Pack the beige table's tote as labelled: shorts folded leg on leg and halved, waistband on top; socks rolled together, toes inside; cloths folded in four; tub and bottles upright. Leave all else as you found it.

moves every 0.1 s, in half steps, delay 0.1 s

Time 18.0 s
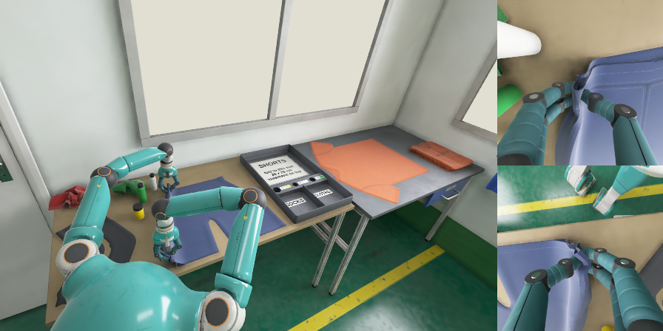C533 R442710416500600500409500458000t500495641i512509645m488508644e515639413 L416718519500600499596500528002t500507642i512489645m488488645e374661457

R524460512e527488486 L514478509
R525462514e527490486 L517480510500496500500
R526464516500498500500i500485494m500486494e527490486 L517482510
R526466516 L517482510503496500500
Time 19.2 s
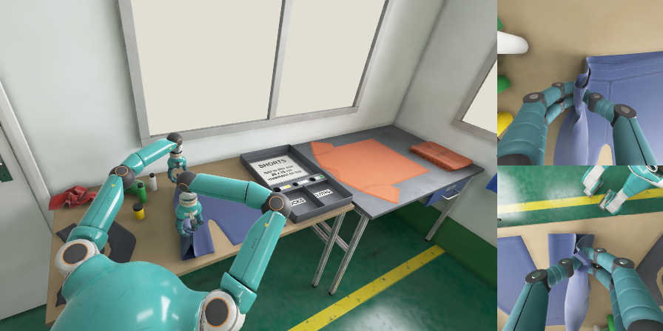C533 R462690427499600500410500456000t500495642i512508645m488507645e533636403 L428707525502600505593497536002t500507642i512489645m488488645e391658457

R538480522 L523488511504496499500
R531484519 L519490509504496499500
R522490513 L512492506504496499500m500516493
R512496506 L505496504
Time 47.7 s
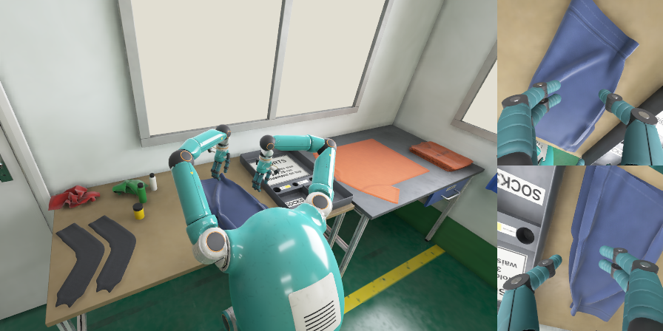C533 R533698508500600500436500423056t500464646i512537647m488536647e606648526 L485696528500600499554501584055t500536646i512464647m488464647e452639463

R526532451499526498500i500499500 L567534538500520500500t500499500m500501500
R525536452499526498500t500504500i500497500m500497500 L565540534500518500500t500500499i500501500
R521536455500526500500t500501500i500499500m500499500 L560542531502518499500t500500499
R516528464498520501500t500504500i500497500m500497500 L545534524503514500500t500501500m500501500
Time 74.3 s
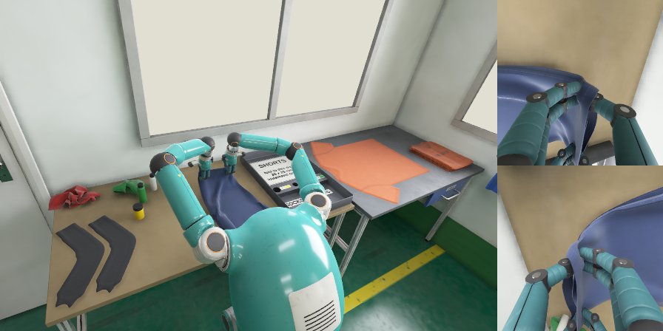C533 R488702545484594530544534417000t500494642i512506644m488507645e570658531 L457702528483594530456466583000t500508643i512493645m488493645e434633446

R510484483516500508500 L509484481516500508500e477502475
R510486483516500508500 L510484480516500508500t500481490e476506478
R510486483516500508500 L509484481516500508500e480504480
R509490486512500506500m500486494 L507490485513500508500e485504486
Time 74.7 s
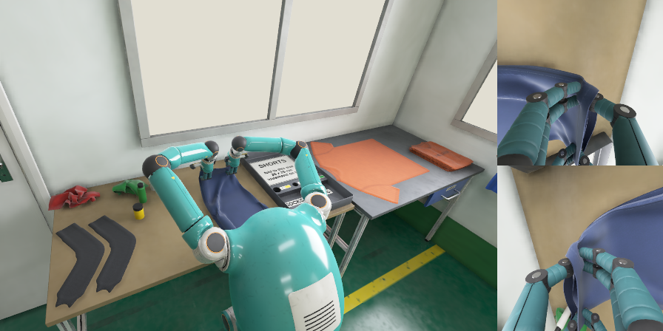C533 R489699542479589541541546421000t500494642i512506644m488507645e575656531 L458698525478589541459454579000t500508643i512493645m488493645e429634441

R506494491508500504500 L504494492508500504500i500514493e490506493
L500498497e496504498
Lm500514493e498504501
L500500500
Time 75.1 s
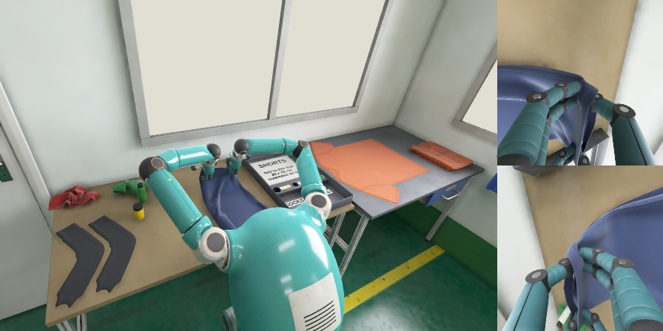C533 R490698541477587544540550423000t500494642i512506644m488507645e576655531 L459698524477587544460451577000t500508644i512493645m488493645e427635440

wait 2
B499500500
B493500500
B481500500
L502496496501500502500 B468500500
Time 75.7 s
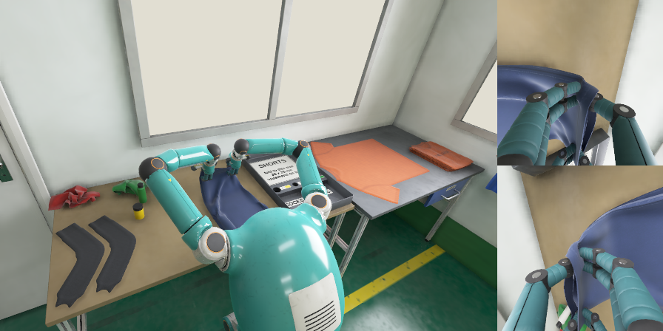C533 R491698540477587544540549423000t500494642i512506644m488507645e577655528 L460698523477587543459451577000t500508644i512493645m488493645e429635437

B456500500
B447501499
B442501499
B439500500
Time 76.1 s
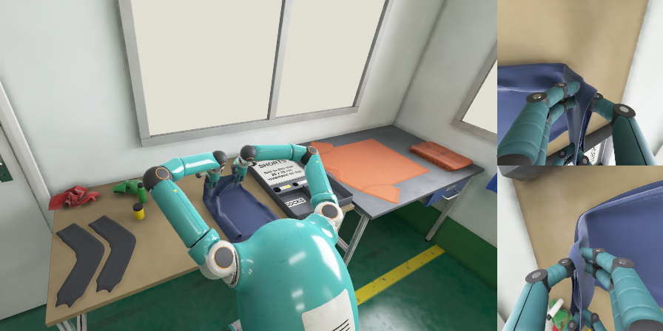C533 R501698521477587544540549423000t500494642i512506644m488507645e588655508 L470698505477587544460450577000t500508644i512493645m488493645e440635418

B440500500
B444500499
B451501499
B461501500
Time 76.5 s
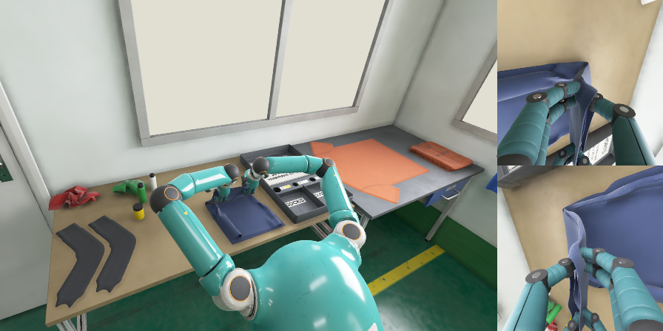C533 R514698498477587544540550423000t500494642i512506644m488507645e600655486 L483697481477587544460450577000t500508644i512493645m488493645e452635396

B473500500
B485500500
L498504504
hold
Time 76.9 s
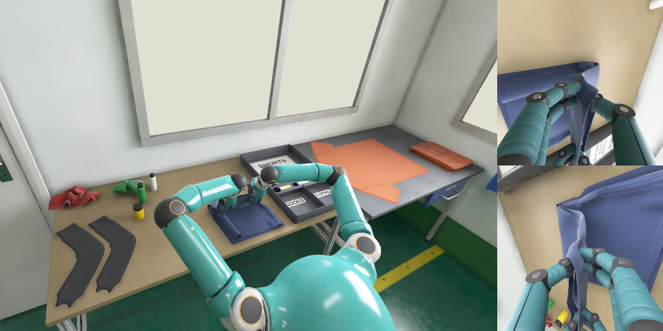C533 R518698489477587544540550423000t500494642i512506644m488507645e604655479 L488697472477587544460450577000t500508644i512493645m488493645e455635389

hold
hold
hold
hold
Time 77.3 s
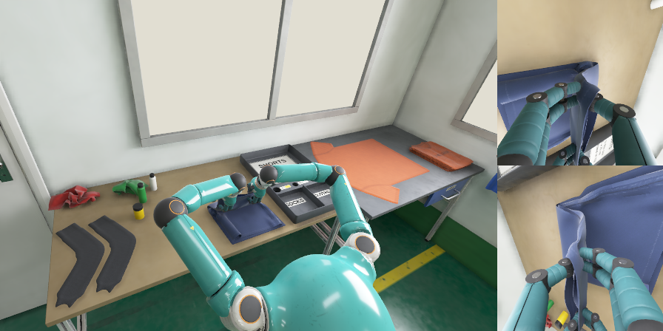C533 R518698489477587544540549423000t500494642i512506644m488507645e604655480 L487698473477587544460450577000t500508644i512493645m488493645e455635389

hold
R500500500
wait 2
R502502496504500502500 L502502496504500502500
R506502491507500502500 L506504491507500502500e492506496
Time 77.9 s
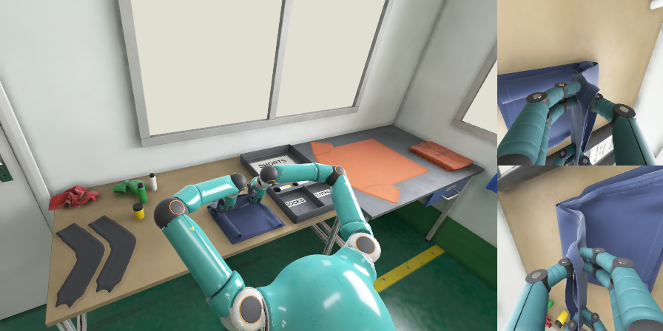C533 R518698489476586546540551424000t500494642i512506644m488507645e604655479 L487698472476586546461448576000t500508644i512493645m488493645e455635389

R509504486509500506500 L509504486509500506500e491506494
R511508485513500508500 L510506483513500508500e495500494
R511512482515500507500 L510510483514500509500e497496492
R511510482515500507500 L510512480515498507500e499498496
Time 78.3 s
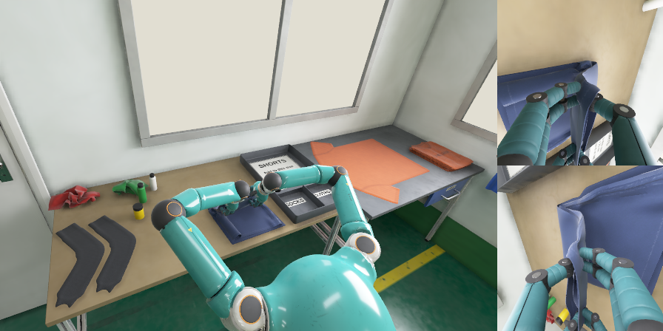C533 R520700486473581553537559429000t500494642i512506644m488507645e606655480 L489699469472580553463440571000t500508644i512493644m488493645e454635387

R511512485514500509500 L510512480515498507500e500498497
R511512482514498509500 L511512482513500508500
R511514482515498507500 L511514485513500508500
R511514485515500507500 L510516483514500509500
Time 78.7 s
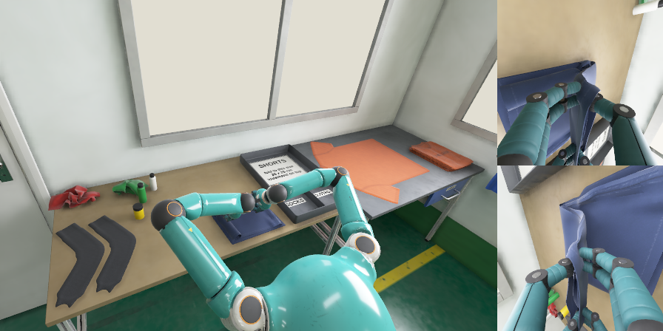C533 R522702482467572561534569436000t500494642i512506644m488507645e607657480 L491702465468572561466431564000t500508644i512493644m488493645e454635387

R510516483515500507500 L510516483514500509500
R510516483515500507500 L510516483515500507500
R509518486513500508500 L508518484515500507500i500514494
R509518486514500509500 L509520486513500508500e514506522
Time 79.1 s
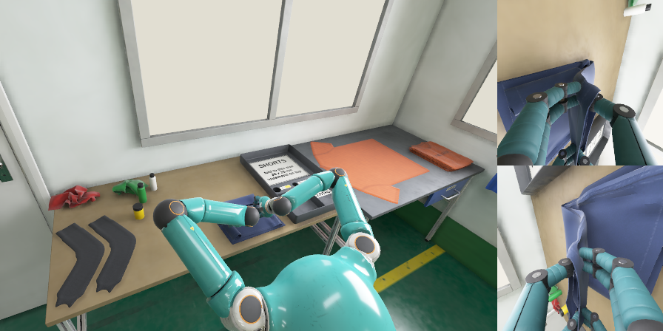C533 R524705478464563569530578445000t500494642i512506644m488507645e606659481 L493705462464563569471422555000t500508644i512493644m488493645e455637390

R509522486516500508500 L509522486513498508500e517506527
R509524486515500507500 L509522486514500509500t500481489
R509524486513500508500 L509524486514500509500
R509526486513500508500 L509528486515500507500
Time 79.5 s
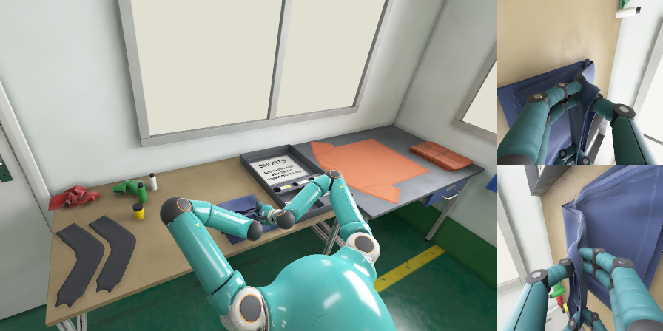C533 R526711475459551576524586455000t500495642i512506644m488507645e602664481 L496711459459551576476414545000t500508644i512494645m488493644e458640397

R510532483513500508500 L511532485512500506500
R508534484512500506500 L508534484509500506500e522528536
R506526488 L506526488508500504500
R504516492504502502500 L504518492
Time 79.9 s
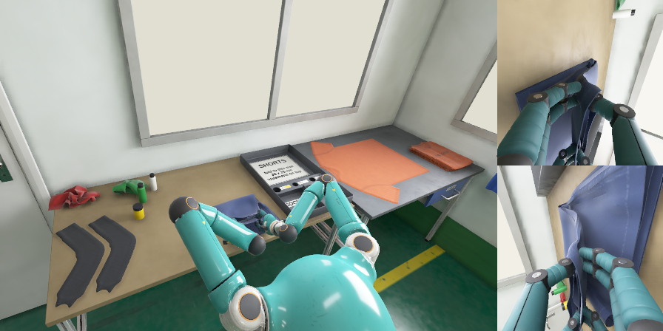C533 R528717472458544579521590461000t500495642i512506644m488507645e598670482 L497717456458544579479410539000t500508644i512494644m488493644e462646404

R503510498
R500504500500500500500
R500500500 L500500500
hold
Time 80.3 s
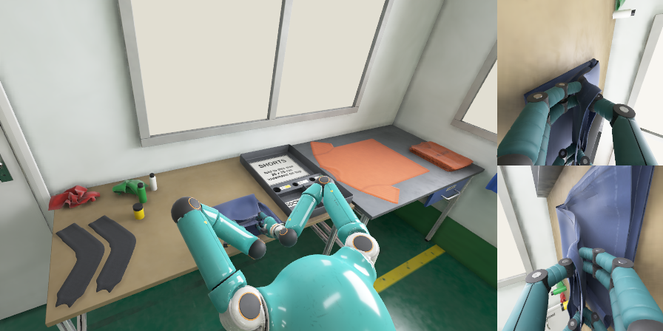C533 R528718472458544579521590461000t500495642i512506644m488507645e597671482 L497718456458544579479410539000t500508644i512494645m488493644e462647405

Rt500517491
R500496500t500511495i500492497m500491496 L500498500t500487493i500509496m500509496
R500494503t500499500i500502500m500501499 L498496501t500499499i500499500m500499500
R500494503t500489502i500509502m500509501 L498494501t500509502i500491502m500491502
R498494501t500489503m500508502 L498492501i500491502
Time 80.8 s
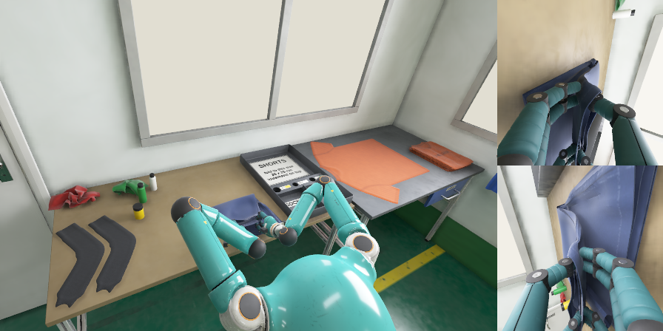C533 R528717472458544579521590461000t500492643i512508645m488509645e597671482 L497717456458544579479410539001t500509644i512492645m488491645e462646404

R498494501t500485503i500512502m500512502 L500494503t500514502i500487502m500487502
R498494504t500493501i500506501m500506501 L498494504t500506501i500494501m500494501
R498496504t500493500i500507500m500507500 L498494504t500507500i500493500m500493500
R500496503i500504500 L500494503
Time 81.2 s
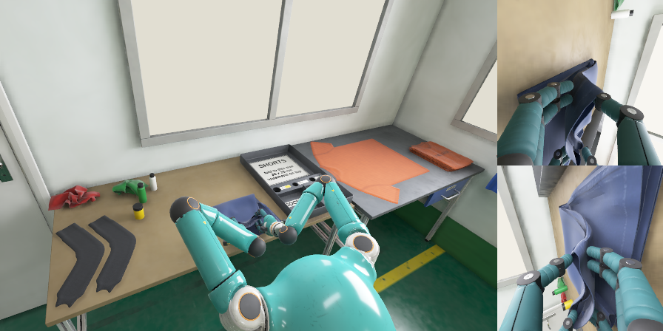C533 R527716473458544579521590461022t500480645i512519647m488519647e598670482 L497716456458544579479410539022t500520646i512481647m488481647e462645403

R502498499496500498500 L502498499496500498500
R502502496492500496500t500498500i500502500m500502500 L504502495492500496500i500498500
R504504492488500494500e508488501 L504506492488500494500
R505506489483500490500 L505508489484500492500i500499500
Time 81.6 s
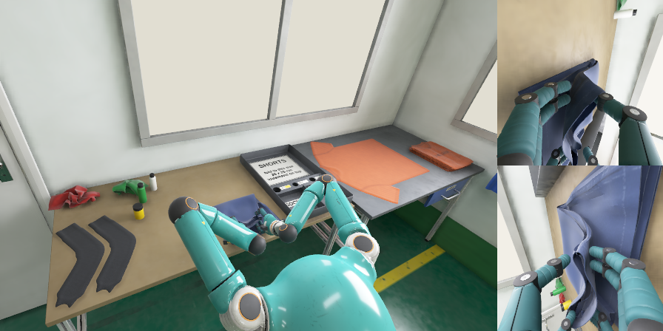C533 R528716472459549577523587456028t500477645i512522646m488522647e599668482 L497716455459550576477413544028t500523645i512478646m488478646e461644402

R506508488482500489500 L506508488482500489500
R508508487481500491500i500501500 L508508487482500489500t500501500i500499500m500499500
R508504487481500491500 L508506487483500490500e494486482
R509506486482500489500 L508506487483500490500
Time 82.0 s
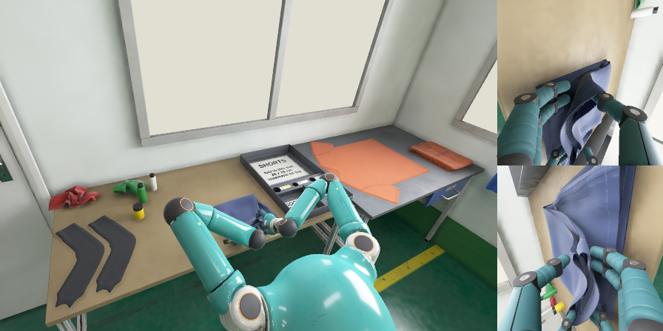C533 R530718468464564568530577443029t500476645i512523646m488523647e601667482 L499718452464564568470423557029t500524645i512477647m488477646e458642399

R508506484482498489500 L508506484480500490500
R508504484483500490500 L508504484482500489500
R510506483481500491500 L510506483483500490500
R510506480481500491500 L510506480483500490500
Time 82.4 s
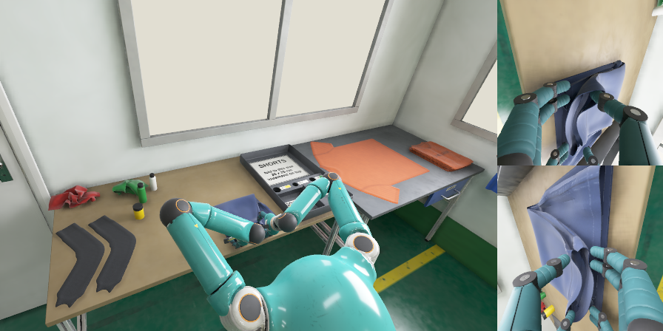C533 R532719465468574559535567434029t500476645i512523646m488523647e603666482 L501720448469574559465433565030t500524645i512477647m488477646e456641395

R512504479482500489500e504488499 L512504479481500491500e497498492
R512502476482500489500t500499500i500501500m500501500e503486498 L513502478480500490500t500501500i500499500m500499500e496488488
R514500472483500490500 L516500474482500489500e498486487
R516498471483500490500t500497500i500502500m500503500 L516498471483500490500t500502500i500497500m500498500
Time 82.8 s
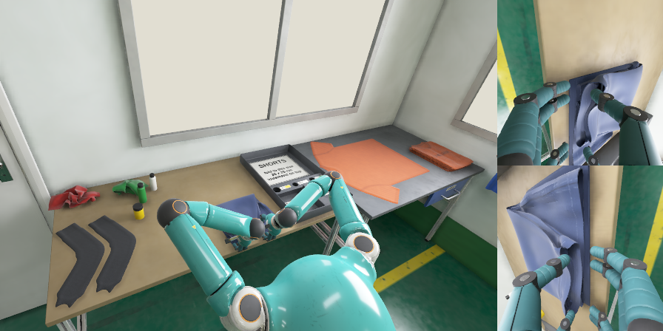C533 R535720458475585547540553425031t500476645i512524647m488523647e604664482 L505720442475585547460447575031t500525645i512477647m488476646e456639393

R512490479480500490500i500502500 L510490480481500491500t500502500i500498500
R507480490480500490500t500496500i500503500m500504500 L503478490481498491500t500503500i500497500m500497500
R503464498484500492500 L502462496483500490500t500503500e485496476
R500450500487500492500t500497500i500504500m500504500 L502452499486500491500t500504500i500496500m500496500e482504479
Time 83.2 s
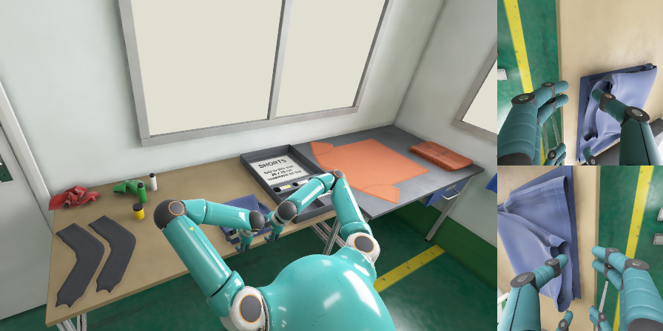C533 R537716456480591536543541420037t500472645i512526647m488527647e606661481 L506716440480591536457459581036t500527645i512474647m488474646e453637389

R497446502486500491500t500498500 L497448502487500492500
R494446509487500492500t500497500i500504500m500503500 L494448509487500492500t500503500i500496500m500496500
R490450517488500494500 L491450519488500494500
R486456525489500495500t500497500i500503500m500502500 L487456527489500495500t500503500i500497500m500497500
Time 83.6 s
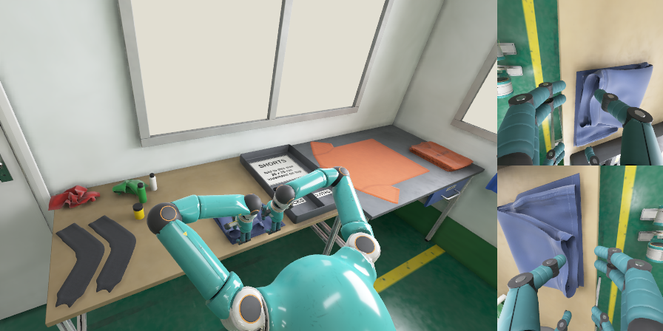C533 R535704458486595526545530416044t500469645i512530647m488530647e608656480 L505704441486595527455470584044t500531645i512470647m488470647e452636385

R482462533491500494500m500502500 L480462534492500496500t500502500
R478466538492500496500t500498500i500502500m500503500 L478466538492500496500t500503500i500498500m500498500
R475472541495500496500t500498500m500502500 L477472539492500496500
R475476543495500496500t500498500i500502500m500502500 L476476542493500498500t500502500i500498500m500498500
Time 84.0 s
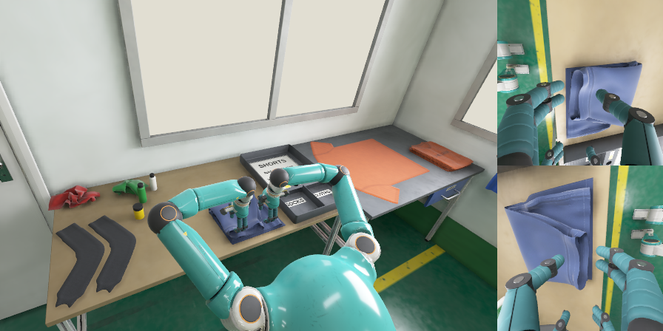C533 R530696467489598520546522414048t500467645i512532647m488532647e606654479 L500696450490598519454478586049t500534645i512468647m488468647e452637386

R476478545495500496500e488492497 L474480546495500496500
R477482544495500496500t500498500 L475482543495500496500t500501500
R480488534496500498500t500499500i500501500m500501500 L482488533i500499500m500499500
R488494521 L488494521498498501500
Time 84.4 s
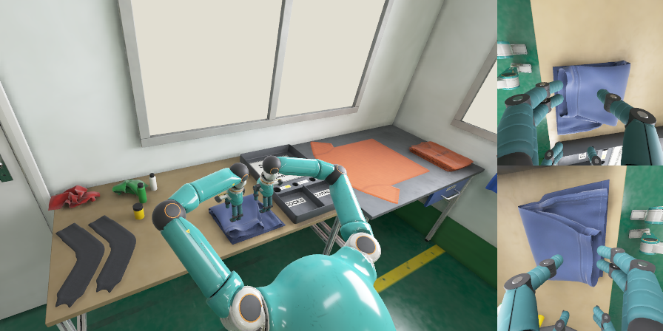C533 R526693475492598515547517413051t500465645i512533647m488533647e602653479 L496693458492598516454482587051t500535645i512467647m488467646e454638390

R494498509500500500500 L494498509
L500500503500500500500
R500500500 L500500500
hold
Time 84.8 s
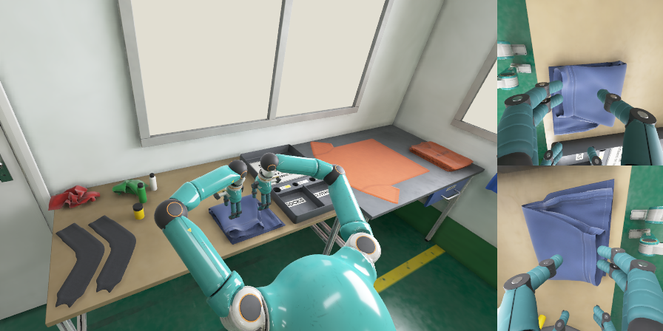C533 R526692476492599515547517413051t500465645i512534647m488534647e602654479 L495692459491598515453482587051t500535645i512466647m488466646e455638391

B501500500
B509498500
B523494499
B538490498
B548487498
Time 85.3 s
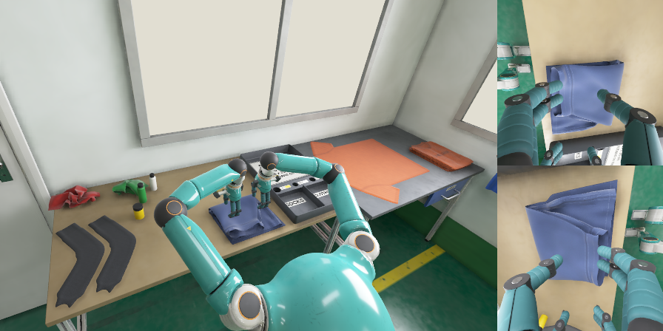C533 R525692481492598516546518413051t500465645i512534647m488534647e600654488 L494692465491598516454482587051t500535645i512466647m488466646e452638400

B551487498
B547488498
B537490498
B522494499
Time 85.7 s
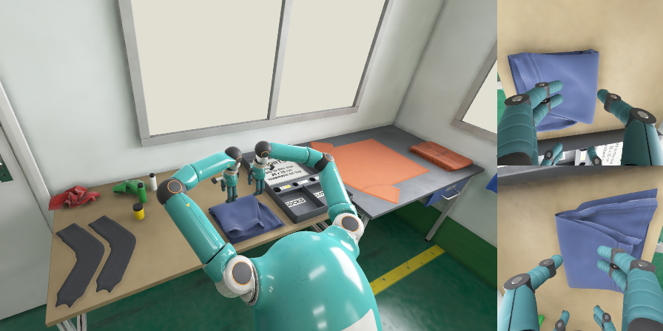C533 R520693505492599515546517413051t500465645i512534647m488534647e596654508 L489693488492598515454482587051t500535645i512466647m488466646e448638422

B507498500
hold
hold
hold
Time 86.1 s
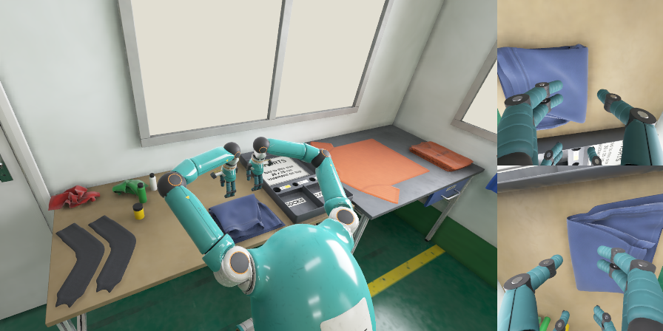C533 R519692507492598516546517413051t500465645i512534647m488534647e595654510 L489692491492598516454482587051t500535645i512466647m488466646e447638424

hold
hold
hold
R499508506497500500500t500499500i500501500m500501500 L494508502497500500500t500501500i500499500m500499500
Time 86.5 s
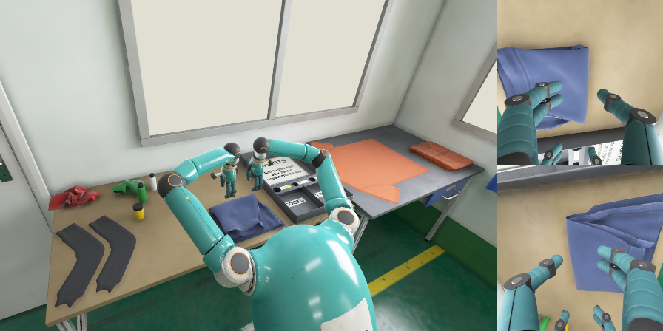C533 R519692508492598515546517413051t500465645i512534647m488534647e595654510 L489692491492598516454482587051t500535645i512466647m488466646e447638424

R501520514495500496500i500502500m500502500 L486520505495500496500t500502500i500498500m500498500
R501532522491500494500 L476532508491500494500
R499538526488500494500t500498500i500502500m500502500 L470538510488500494500t500502500
R498540528488500494500 L470540510488500494500i500499500m500499500
